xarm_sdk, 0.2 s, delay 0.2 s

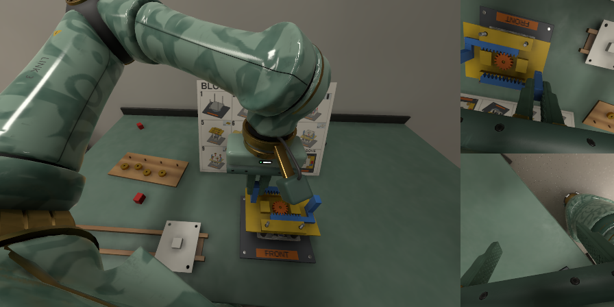R 387 -350 198, 1 0 -100, -100 5 -1, 110. L 354 73 176, 0 0 -100, -42 91 0, 11. Base. Head 29 46. Camera 184 39 445, 61 33 -72, 48 -88 0
right.set_servo_cartesian([386.7, -350.0, 197.9, -179.6, 0.1, -92.8])
right.set_gripper_position(850)
left.set_servo_cartesian([354.2, 73.3, 175.9, 180.0, 0.0, -154.9])
left.set_gripper_position(83)
base.move(0.0, 0.0, 0.0)
head.move(28.6, 45.8)

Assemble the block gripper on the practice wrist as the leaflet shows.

right.set_servo_cartesian([386.8, -350.2, 197.7, -179.7, 0.1, -92.8])
left.set_servo_cartesian([353.1, 73.0, 169.2, 180.2, 2.5, -154.9])
left.set_gripper_position(0)
base.move(0.1, 0.0, 0.0)
head.move(28.5, 45.8)
